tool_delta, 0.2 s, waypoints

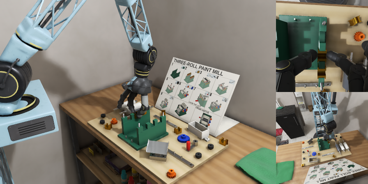R -43 603 1132, -20 98 -8, -60 -5 80, 20, tips 0 -23 176, 30 96 176, 0 20 178, -30 97 175. Base. Camera 720, -2 41 91, 100 6 0

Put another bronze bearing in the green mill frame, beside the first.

R500500500500500500512t500494500i500517490m500506500r500517490
